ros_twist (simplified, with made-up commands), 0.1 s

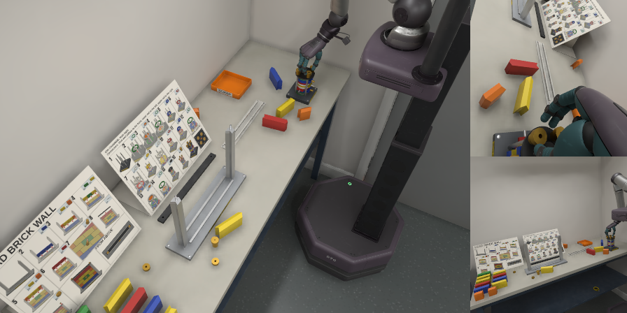R 385 -77 166, 2 0 -100, 52 86 1, 30, tips 15 24 124, 24 69 125, 6 69 125, -10 40 66, -21 39 60. Base. Camera -59 1315 1258, 33 -56 -76, -86 -51 0

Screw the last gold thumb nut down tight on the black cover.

twist: {linear: {x: 0.001, y: 0.000, z: 0.003}, angular: {x: -0.02, y: 0.01, z: 2.20}}
gripper: {position: 0.030}
thumb: {thumb_x: 0.000, thumb_y: 0.000, thumb_z: 0.000}
index: {index_x: 0.000, index_y: 0.000, index_z: 0.000}
middle: {middle_x: 0.000, middle_y: 0.000, middle_z: 0.000}
ring: {ring_x: 0.000, ring_y: 0.000, ring_z: 0.000}
little: {little_x: 0.000, little_y: 0.000, little_z: 0.000}
cmd_vel: {linear: {x: 0.000, y: 0.000}, angular: {z: 0.00}}
